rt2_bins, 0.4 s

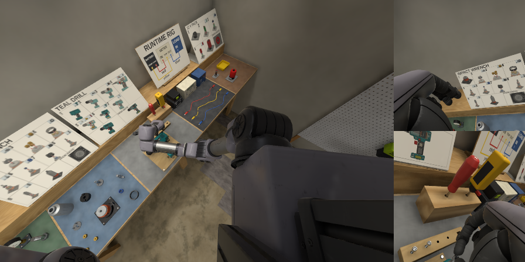R 477 -436 941, 0 0 -100, 6 -100 0, 0, tips 15 35 108, 21 53 110, 5 45 65, -12 42 57, -28 39 52. L 621 -50 1498, 0 0 -100, -100 0 0, 96, tips 15 12 123, 26 -105 124, 5 -106 125, -16 -106 122, -40 -102 103. Base. Head -83 62. Camera 168 -63 1723, 6 -46 -89, -99 -12 0

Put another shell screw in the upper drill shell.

0 115 175 124 128 128 128 253 128 128 128 128 128 128 128 128 128 128 128 128 128 128 128 128 128 128 128 128 128 0 128 128 128 128 128 128 128 128 128 128 128 128 128 128 128 128 128 128 128 128
